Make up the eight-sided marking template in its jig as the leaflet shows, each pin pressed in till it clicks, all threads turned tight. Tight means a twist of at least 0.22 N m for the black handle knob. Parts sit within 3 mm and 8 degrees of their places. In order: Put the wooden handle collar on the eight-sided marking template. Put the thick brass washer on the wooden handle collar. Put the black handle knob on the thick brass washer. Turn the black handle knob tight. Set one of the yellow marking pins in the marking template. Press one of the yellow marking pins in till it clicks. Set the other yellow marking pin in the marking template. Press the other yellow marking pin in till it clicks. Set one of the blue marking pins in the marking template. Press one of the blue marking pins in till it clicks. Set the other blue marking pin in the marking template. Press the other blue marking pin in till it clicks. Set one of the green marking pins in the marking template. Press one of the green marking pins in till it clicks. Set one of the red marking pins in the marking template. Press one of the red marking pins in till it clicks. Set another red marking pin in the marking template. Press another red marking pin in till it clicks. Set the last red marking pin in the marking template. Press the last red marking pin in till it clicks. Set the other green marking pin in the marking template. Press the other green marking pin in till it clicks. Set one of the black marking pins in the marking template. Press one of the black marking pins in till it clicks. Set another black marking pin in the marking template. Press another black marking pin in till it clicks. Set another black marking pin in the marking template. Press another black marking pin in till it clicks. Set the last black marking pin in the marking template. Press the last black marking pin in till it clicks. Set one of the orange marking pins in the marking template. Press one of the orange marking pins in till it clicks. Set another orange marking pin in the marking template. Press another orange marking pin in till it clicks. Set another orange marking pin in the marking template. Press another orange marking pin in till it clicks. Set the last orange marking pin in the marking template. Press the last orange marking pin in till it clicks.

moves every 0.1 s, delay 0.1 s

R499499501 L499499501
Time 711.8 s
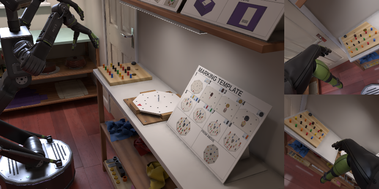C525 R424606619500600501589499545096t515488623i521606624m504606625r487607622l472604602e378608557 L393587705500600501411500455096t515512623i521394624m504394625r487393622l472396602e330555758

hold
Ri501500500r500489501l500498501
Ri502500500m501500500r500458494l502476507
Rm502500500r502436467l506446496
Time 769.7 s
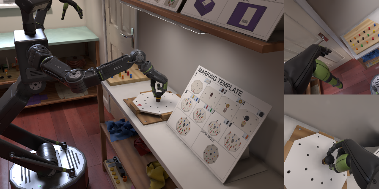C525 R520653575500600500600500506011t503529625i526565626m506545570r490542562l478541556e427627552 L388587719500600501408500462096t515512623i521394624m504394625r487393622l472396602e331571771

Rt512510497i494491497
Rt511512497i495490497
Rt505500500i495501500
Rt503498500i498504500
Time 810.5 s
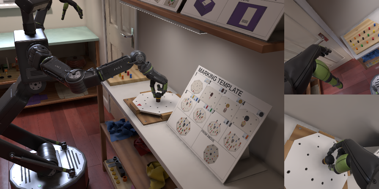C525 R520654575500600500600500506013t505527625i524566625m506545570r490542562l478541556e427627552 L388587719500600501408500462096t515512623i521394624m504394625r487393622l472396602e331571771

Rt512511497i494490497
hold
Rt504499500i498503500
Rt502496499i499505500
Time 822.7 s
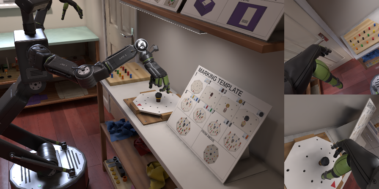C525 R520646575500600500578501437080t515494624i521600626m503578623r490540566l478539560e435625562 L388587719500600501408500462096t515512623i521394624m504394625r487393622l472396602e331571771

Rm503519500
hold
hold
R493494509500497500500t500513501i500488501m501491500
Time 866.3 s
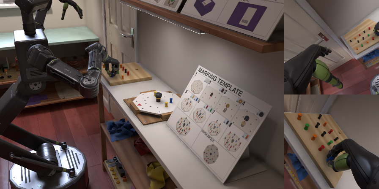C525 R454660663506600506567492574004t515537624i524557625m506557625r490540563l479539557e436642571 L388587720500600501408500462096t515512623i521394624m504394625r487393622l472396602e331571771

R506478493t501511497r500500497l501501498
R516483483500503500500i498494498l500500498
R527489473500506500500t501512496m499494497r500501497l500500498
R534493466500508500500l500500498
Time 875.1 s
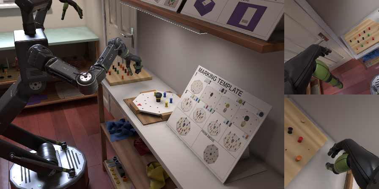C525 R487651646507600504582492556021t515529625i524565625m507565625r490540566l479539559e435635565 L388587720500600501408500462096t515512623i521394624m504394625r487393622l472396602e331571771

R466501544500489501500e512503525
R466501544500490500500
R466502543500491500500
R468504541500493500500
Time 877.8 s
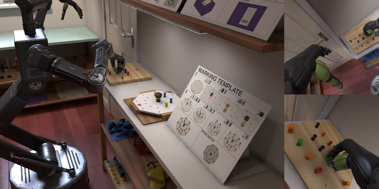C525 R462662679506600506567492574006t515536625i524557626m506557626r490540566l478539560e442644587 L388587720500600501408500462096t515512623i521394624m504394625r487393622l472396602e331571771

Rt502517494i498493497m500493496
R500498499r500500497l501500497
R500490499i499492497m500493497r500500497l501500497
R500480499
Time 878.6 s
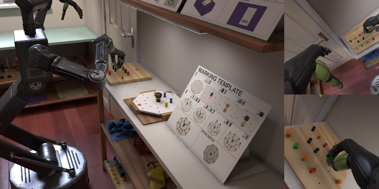C525 R463653676506600506568492573004t515538625i524557625m506557625r490540559l479539554e443640588 L388587720500600501408500462096t515512623i521394624m504394625r487393622l472396602e331571771

R517492455500507500500e489492461
R519495451500509500500e486491459
R519497450500510500500r499501499l500501499
R519498450500511500500
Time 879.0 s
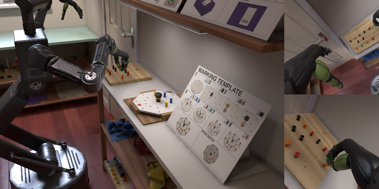C525 R471650657507600505576492564003t515538625i524557625m506557625r491541557l479540552e439637573 L388587720500600501408500462096t515512623i521394624m504394625r487393622l472396602e331571771

R520499450500511500500
R520499450500512500500t501515495r500502499l500501499
R520499450499513500500
R520498451499513500500
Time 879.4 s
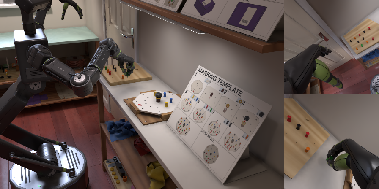C525 R480650635507600504586492550002t515539624i525557626m506556625r490542556l478542551e430634557 L388587720500600501408500462096t515512623i521394624m504394625r487393622l472396602e331571771

R520499451500513500500
R520499450500513500500
R519499451499513500500
R519498451499513500500
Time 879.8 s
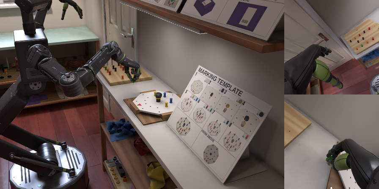C525 R489650614508600503594492533001t515540624i525557626m506555625r490543556l478542551e421629547 L388587719500600501408500462096t515512623i521394624m504394625r487393622l472396602e331571771

R520498451500513500500
R520498451500512499500
R520498451499511499500
R520499451499511500500
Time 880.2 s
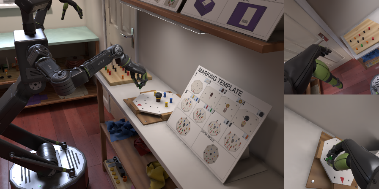C525 R497649592508600501599492515001t515540624i525557626m506555625r490543556l478542551e415625540 L388587719500600501408500462096t515512623i521394624m504394625r487393622l472396602e331571771

R520500451500510500500
R519501452500509500500
R517502456499507499500
R515504463499506499500
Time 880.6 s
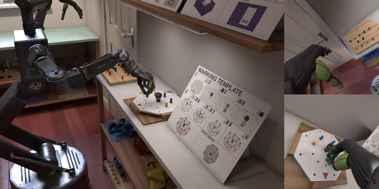C525 R506650571508600500600492501001t515540624i525557626m506555625r490543556l478542551e412623538 L388587719500600501408500462096t515512623i521394624m504394625r487393622l472396602e331571771

R510508476
R505510489
R501506496
R499501500500501500500
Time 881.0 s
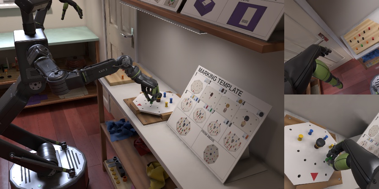C525 R510653561508600499600492497001t515540624i525557626m506555625r490543556l478542551e411623538 L388587719500600501408500462096t515512623i521394624m504394625r487393622l472396602e331571771

hold
R499499501500500500500
hold
Rt502516494i497489496
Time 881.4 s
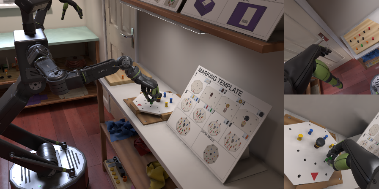C525 R510654561508600500600492496001t515540624i525557626m506555625r490543556l478542551e411623538 L388587719500600501408500462096t515512623i521394624m504394625r487393622l472396602e331571771

R499500500t502518492i496488495m500493496
R499502500m500492496
R499504500t502519492i496487495
R499507501t502518493i497488495
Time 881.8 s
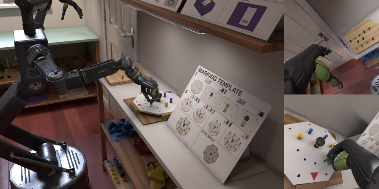C525 R510654561509600500600491496001t515540624i524558626m506555625r490543556l478542551e411623538 L388587719500600501408500462096t515512623i521394624m504394625r487393622l472396602e331571771

R499510501
R500512501
R500513501
R500512500
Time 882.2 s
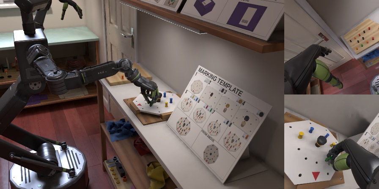C525 R510656561509600500599491496001t515541624i524558625m506555625r490543556l478542551e410623537 L387587720500600501408500462096t515512623i521394624m504394625r487393622l472396602e331571771

R499512500
R500512500
hold
hold
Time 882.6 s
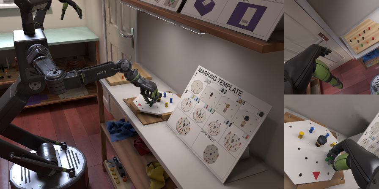C525 R509657561510599500599490496001t515541624i524558625m506555625r490543556l478542551e410622537 L387587720500600501408500462096t515512623i521394624m504394625r487393622l472396602e331571771

R500507500t501513495i498490497m500494497
R501504501t500505499i499497499m500498499
R501502501t500499500i500501500m500501500
R501500501t500497500i500503500m500503500
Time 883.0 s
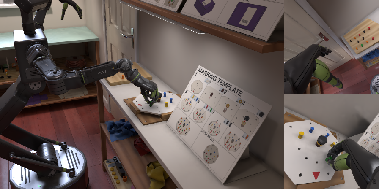C525 R510657561509600500600491496002t515540624i525559626m506556625r490543556l478542551e410623537 L387587720500600501408500462096t515512623i521394624m504394625r487393622l472396602e331571771

R502491501t500495500i500505500m500505500
R503481502t500493500i499505500m500507501r500500503l500498504e506498503
R502483502t500493500i499503500m501505501r500499504l500499503
Rt500496500i499499500m501502500r500498507l501498506
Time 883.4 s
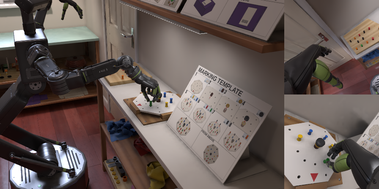C525 R511652561508600500600492496014t515534624i524564626m506561625r490543557l478541553e412623538 L388587719500600501408500462096t515512623i521394624m504394625r487393622l472396602e331571771

Rr500499504
Rr500501503l500500503
Rr500500502l500500502
Rt500501500r500500502l500500502
R499498502
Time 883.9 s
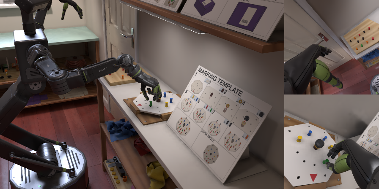C525 R511652562508600500600492496016t515531624i524562626m506562625r490542564l478540558e412622539 L388587719500600501408500462096t515512623i521394624m504394625r487393622l472396602e331571771

Rr500499501
Rr500499501
R500499501
Rr500500501
R499499501r500500501
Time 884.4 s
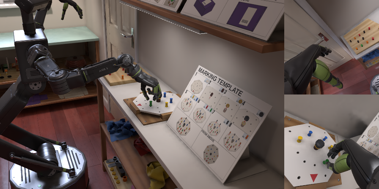C525 R511652562508600500600492496015t515532624i524562626m506562625r490540565l478539559e412622539 L388587719500600501408500462096t515512623i521394624m504394625r487393622l472396602e331571771

R499499501t500504501i500494500m500496501
R500500500
Rt500505500i500494500m500495500
Rt500506500i500494500m500494500
R499500501t500506500i500494500m500494500
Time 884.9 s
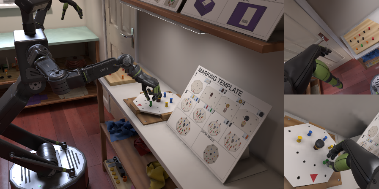C525 R511652562508600500600492496007t515535625i524557626m507558626r490540566l478540559e412622539 L388587719500600501408500462096t515512623i521394624m504394625r487393622l472396602e331571771

R499503501t500505500m500494500
R499506500t500504499i499496499m500497499
R499509500t500506498i499496499m500497499r500500498l501500499
R499513500i499496499r500500497l501500498
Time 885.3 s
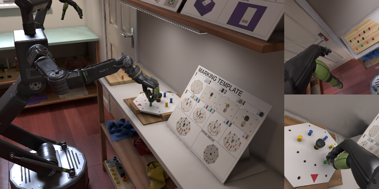C525 R511653562509600500600491496000t515541625i524551626m507552626r490540566l478540559e412622539 L388587719500600501408500462096t515512623i521394624m504394625r487393622l472396602e331571771

R499519500
R500521500m499496498r500500497l500500498
R502520500l500500498
R502517500r500501498
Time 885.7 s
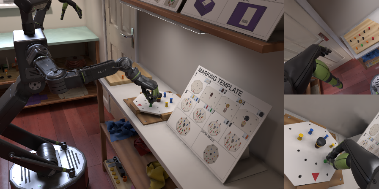C525 R510655562510599500599490496000t515543624i524551626m507553626r490540563l479540557e411622538 L387587720500600501408500462096t515512623i521394624m504394625r487393622l472396602e331571771

hold
hold
R502504500t501501500i500498499m500498499
R502492502t501495500i501507501m500504499r500500502l500500501
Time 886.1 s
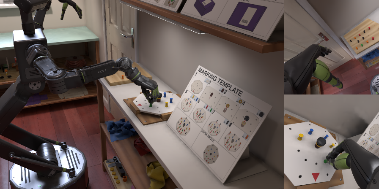C525 R510655562510599500599490496000t515543624i524551626m506553626r490541561l479540556e411622538 L387587720500600501408500462096t515512623i521394624m504394625r487393622l472396602e331571771

R500485511500498501500t500487500i500512500m500510499l500500503
R494482521500497500500t500487500i500515500m500513500l500499504
R488487536500495499500i500514500r500500502
R485491548500493499500i500506499
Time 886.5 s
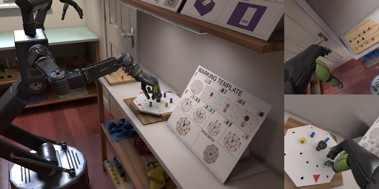C525 R510651566508600500600492499011t515534624i524559626m506561625r490541563l479539558e413623539 L388587719499600501408500462096t515512623i521394624m504394625r487393622l472396602e331571771

R483496554500491500500r500500502
R484499555500490500500
R484501555500489500500r500499501
R483501555500488501500
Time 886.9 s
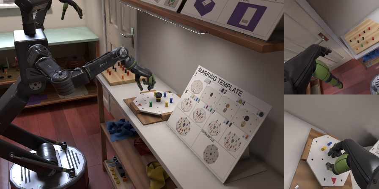C525 R503649588509600501599491511022t515528624i524565625m506566625r490541565l479539560e416625542 L388587719500600501408500462096t515512623i521394624m504394625r487393622l472396602e331571771

R483500555500487501500
R484500555500487500500
R483501555500487500500e518509519
R483501555501486500500
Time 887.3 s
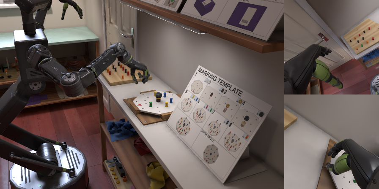C525 R496650611508600502595492529022t515528624i524565625m506566625r491540566l479539560e423630548 L388587719500600501408500462096t515512623i521394624m504394625r487393622l472396602e331571771

R483500555501486500500
R484501554500487500500
R483501554500488500500
R483500555500489500500
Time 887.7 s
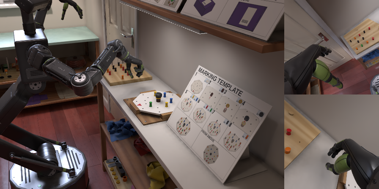C525 R490651635507600503588492547022t515528624i524565625m506566625r491540566l479539560e432634559 L388587720500600501408500462096t515512623i521394624m504394625r487393622l472396602e331571771

R483501554500489500500
R484502554501490500500
R485505550500492500500
R486506544500494500500e511502532
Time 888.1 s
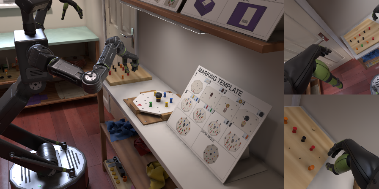C525 R483652658506600505579492561022t515528624i524565625m506566625r491540566l479539560e440638575 L388587720500600501408500462096t515512623i521394624m504394625r487393622l472396602e331571771

R490509530501496499500
R493510516
R497507506
hold
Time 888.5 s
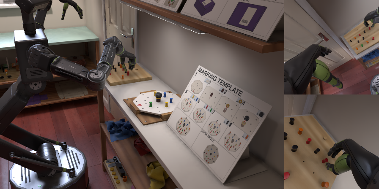C525 R479656672507600505575492566022t515528624i524565625m506566625r491540566l479539560e443640585 L388587720500600501408500462096t515512623i521394624m504394625r487393622l472396602e331571771

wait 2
R499499499
hold
R498499497
hold
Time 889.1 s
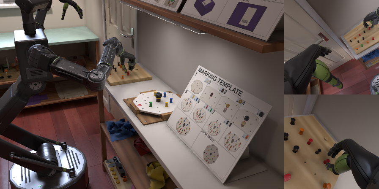C525 R479657673507600505575491566022t515528624i524565625m506566625r491540566l479539560e442640585 L388587720500600501408500462096t515512623i521394624m504394625r487393622l472396602e331571771

hold
hold
R499505500t500505500i500495500m500495500
R499511501
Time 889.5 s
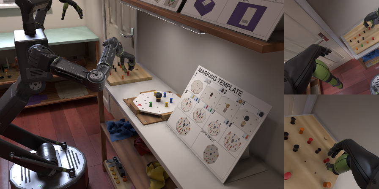C525 R478657672507600505575491566022t515528624i524565625m506566625r491540566l479539560e442640585 L388587720500600501408500462096t515512623i521394624m504394625r487393622l472396602e331571771

R499512500i500495500m500495500
R499509500t500504500i500495500m500495500
Rt500504500i500495500m500495500
Rt500504500i500495500m500495500
